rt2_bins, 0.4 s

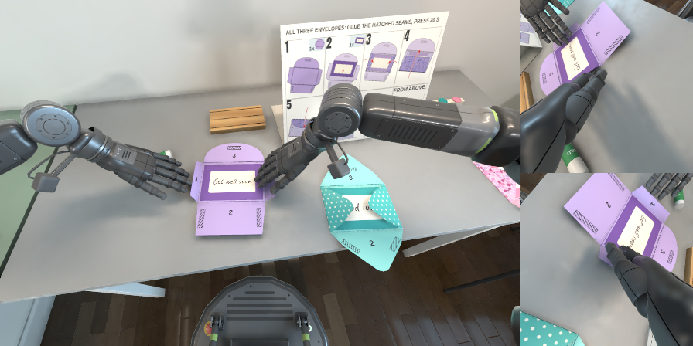R 420 -100 22, 0 -32 -95, 2 95 -32, 31, tips 56 103 75, 27 144 97, 4 155 100, -18 145 97, -40 123 85. L 398 286 22, -1 19 -98, -5 98 19, 30, tips 55 -104 74, 27 -143 97, 5 -154 101, -18 -145 98, -40 -123 85. Base. Head 0 49. Camera 146 1 494, 53 0 -85, 0 -100 0

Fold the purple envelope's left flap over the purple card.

0 128 128 128 128 128 128 179 128 128 128 128 128 128 128 126 128 128 128 128 128 128 128 128 108 134 148 128 128 177 128 128 128 128 128 128 128 129 129 128 128 128 128 128 128 128 128 128 128 128
